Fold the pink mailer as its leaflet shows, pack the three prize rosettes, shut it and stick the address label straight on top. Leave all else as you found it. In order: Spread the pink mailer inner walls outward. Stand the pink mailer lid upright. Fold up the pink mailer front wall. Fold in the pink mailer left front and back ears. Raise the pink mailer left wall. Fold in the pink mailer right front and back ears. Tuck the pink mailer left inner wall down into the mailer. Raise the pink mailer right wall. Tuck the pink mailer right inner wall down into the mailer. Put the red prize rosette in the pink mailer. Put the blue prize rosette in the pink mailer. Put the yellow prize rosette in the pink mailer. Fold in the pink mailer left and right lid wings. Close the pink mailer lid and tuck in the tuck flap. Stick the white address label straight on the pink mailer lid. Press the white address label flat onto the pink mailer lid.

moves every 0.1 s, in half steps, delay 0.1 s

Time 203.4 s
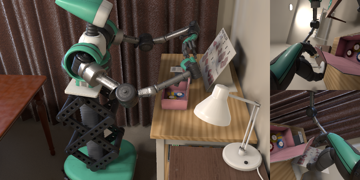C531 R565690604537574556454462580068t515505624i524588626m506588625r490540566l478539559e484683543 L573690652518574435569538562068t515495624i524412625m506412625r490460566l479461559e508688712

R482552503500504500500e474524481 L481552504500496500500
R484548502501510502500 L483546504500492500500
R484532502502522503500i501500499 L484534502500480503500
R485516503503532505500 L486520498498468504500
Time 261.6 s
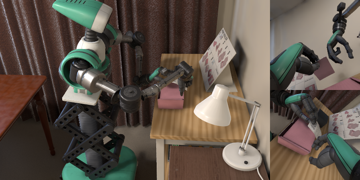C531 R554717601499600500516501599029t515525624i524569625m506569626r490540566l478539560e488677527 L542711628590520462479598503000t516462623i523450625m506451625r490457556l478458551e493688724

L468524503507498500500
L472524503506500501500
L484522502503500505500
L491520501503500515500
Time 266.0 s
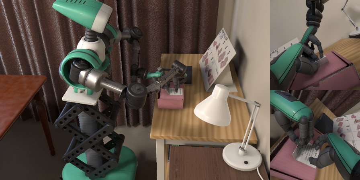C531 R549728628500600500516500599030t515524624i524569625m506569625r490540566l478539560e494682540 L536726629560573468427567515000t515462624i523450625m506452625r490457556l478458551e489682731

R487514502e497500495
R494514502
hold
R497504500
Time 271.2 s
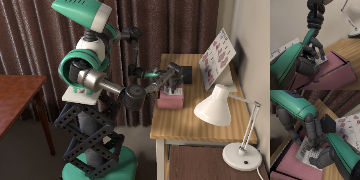C531 R545730629501600500516500599030t514524624i524569625m506569625r490540566l479539560e493683539 L532725630560573468427567515019t515470625i524436625m506436625r490460566l478461559e488682731

hold
Rm501503502
R503524498
hold
R500524497
R500522497 L504500502
R500516497500500503500t499500500 L502490506500508500500
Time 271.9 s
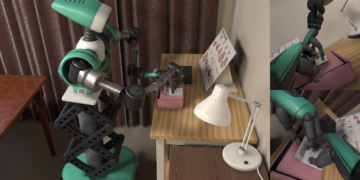C531 R546730629501600500516500599029t515524625i524569625m507569625r490540566l479539560e493683539 L531725630560573468427567515019t515470625i524436625m506436625r490460566l478461559e488683731

R500508497498500504500m500503501 L500480514500518500500
R500504497 L503472535500528500500
R502500499 L505470555500534500500
R502498499 L510468576500538500500
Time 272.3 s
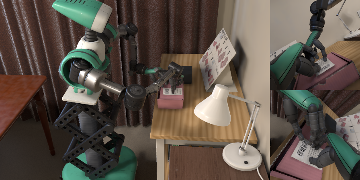C531 R546730628499600499516501599030t514525625i524569625m507570625r490540566l479539560e493682539 L532721634556573460430567525019t515470625i524436625m506436625r490460566l478461559e481677738

R502494499t501500500m499501501 L511472588498538501500
R500494500500498500500 L510480576500530503500
R500494500m500499500 L506490553501520502500
R497496500m500498499 L507492534500514500500
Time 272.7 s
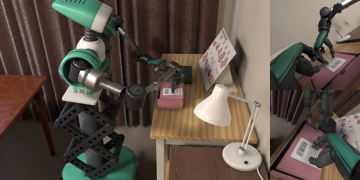C531 R546729628499600499516501599030t515525625i524569625m506571626r490540566l479539560e493682539 L533716648545573449437567540019t515470625i524436625m506436625r490460566l478461559e458665749

R499494498 L508492531498512501500
R497494500m500499499 L505492531498512501500
L506492533500512500500
R496496501 L506492533500512500500
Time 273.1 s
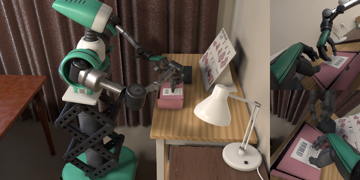C531 R545728628499600499515501599029t515525625i524569625m506569625r490540566l479539560e493682539 L534715654540573445441567545019t515470625i524436625m506436625r490460566l478461559e451663750

R493494500 L507492534500512500500
R491494501 L506492535500514500500
R490494500 L504492534501516502500
R490496500 L504490534501516502500
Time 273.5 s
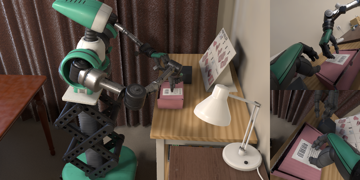C531 R544727628499600499515501599029t515525625i524569625m506569625r490540566l479539560e493681538 L536713661536573442446567550019t515470625i524436625m506436625r490460566l478461559e448660751

R487496502 L506490535500514500500
R475498503 L507488544500518500500
R462500505 L508486549498520501500
R459506505498500501500 L504492534500514503500
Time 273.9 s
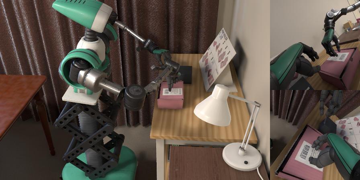C531 R540726629499600499515501599029t515525625i524569625m506569625r490540566l479539560e492681537 L537711669529573438452567557019t515470625i524436625m506436625r490460566l478461559e448656751

R468512503
R481520501
R493526500
R498524501
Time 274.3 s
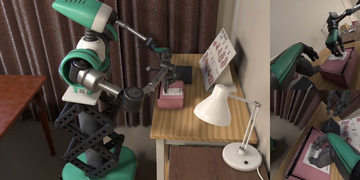C531 R535729629499600498516502599029t515525625i524569625m506569625r490540566l479539560e491683535 L537710672525573437453566558019t515470625i524436625m506436625r490460566l478461559e448656750

R500516500
Re500498497
R499512498m500501501
L503500500
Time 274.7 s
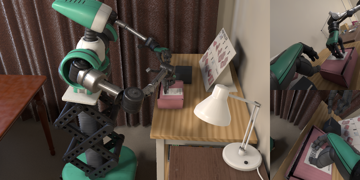C531 R535731630499600499516501599029t515524624i524569625m506568625r490540566l479539560e490683535 L537710672525573437453567558019t515470625i524436625m506436625r490460566l478461559e448656750

Rt500501500
hold
Rm500502502
hold
Rm501502502
R499514498
Rt500502500m501503502
R499514498
hold
Rm500504502
Rt499502499
R502498499500500500500
R502492499t499503499m500505502
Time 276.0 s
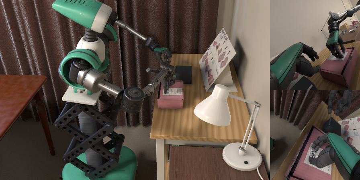C531 R535731630500600499516501599029t515524624i524569625m506568625r490540566l479539560e490683535 L537710672525573437453567558019t515470625i524436625m506436625r490460566l478461559e448656750

R509484499t500501500
R534484496501500502500t500499500m500500499
R563486492t500498501m500497499
R582494491m500497499
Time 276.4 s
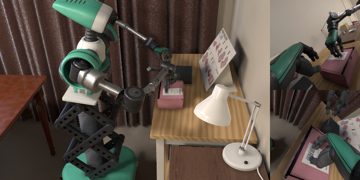C531 R537728629499600499516501599029t515526624i524569625m506572626r490540566l479539560e491682535 L537710672525573437453567558019t515470625i524436625m506436625r490460566l478461559e448656750

R582500491
R555512495 L500500500
R527520496
R506520498
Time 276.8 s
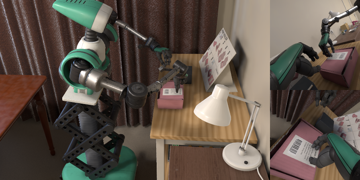C531 R552729628498600499516501599030t514524625i524569625m506569626r490540566l479539560e495682543 L538710672525573437453566558019t515470625i524436625m506436625r490460566l478461559e448656750

R502514499
hold
R499514498500502500500
hold
